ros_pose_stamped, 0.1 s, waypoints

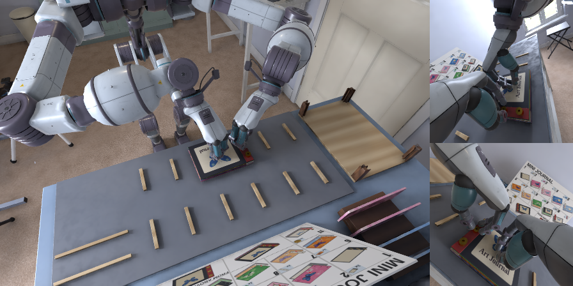R 729 60 848, 0 0 -100, 100 10 0, 0, tips 21 48 152, 33 69 154, 8 68 153. L 741 157 857, 6 -9 -99, -50 86 -11, 8, tips 22 -44 151, 33 -75 153, 8 -69 151. Base. Camera 1129 -99 1449, -56 23 -80, 41 91 -3
right_pose: {position: {x: 0.7288, y: 0.0602, z: 0.8480}, orientation: {x: -0.672, y: -0.741, z: -0.002, w: 0.000}}
right_gripper: {position: 0.0000}
right_thumb: {thumb_x: 0.0212, thumb_y: 0.0485, thumb_z: 0.1520}
right_index: {index_x: 0.0333, index_y: 0.0689, index_z: 0.1539}
right_middle: {middle_x: 0.0084, middle_y: 0.0675, middle_z: 0.1532}
left_pose: {position: {x: 0.7412, y: 0.1566, z: 0.8571}, orientation: {x: -0.261, y: 0.964, z: -0.051, w: 0.017}}
left_gripper: {position: 0.0076}
left_thumb: {thumb_x: 0.0221, thumb_y: -0.0442, thumb_z: 0.1510}
left_index: {index_x: 0.0333, index_y: -0.0753, index_z: 0.1529}
left_middle: {middle_x: 0.0081, middle_y: -0.0691, middle_z: 0.1514}
base: {forward: 0.0000, left: 0.0000, turn_left: 0.000}

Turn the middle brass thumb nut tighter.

right_pose: {position: {x: 0.7288, y: 0.0595, z: 0.8342}, orientation: {x: -0.672, y: -0.741, z: 0.003, w: 0.003}}
right_thumb: {thumb_x: 0.0223, thumb_y: 0.0512, thumb_z: 0.1514}
right_index: {index_x: 0.0332, index_y: 0.0682, index_z: 0.1537}
right_middle: {middle_x: 0.0084, middle_y: 0.0680, middle_z: 0.1532}
left_pose: {position: {x: 0.7423, y: 0.1557, z: 0.8591}, orientation: {x: -0.262, y: 0.964, z: -0.051, w: 0.014}}
left_gripper: {position: 0.0062}
left_thumb: {thumb_x: 0.0220, thumb_y: -0.0439, thumb_z: 0.1503}
left_index: {index_x: 0.0333, index_y: -0.0753, index_z: 0.1539}
left_middle: {middle_x: 0.0081, middle_y: -0.0641, middle_z: 0.1494}
base: {forward: 0.0000, left: 0.0002, turn_left: 0.001}
